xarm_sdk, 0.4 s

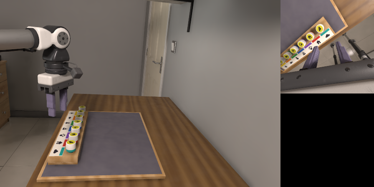R 517 -173 198, 1 0 -100, -64 -76 0, 45. Base. Camera 478 -851 459, 41 87 -28, 91 -41 9
arm.set_servo_cartesian([517.0, -172.6, 198.1, -179.8, -0.4, -40.1])
arm.set_gripper_position(347)
base.move(0.0, 0.0, 0.0)

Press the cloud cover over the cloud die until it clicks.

finish()
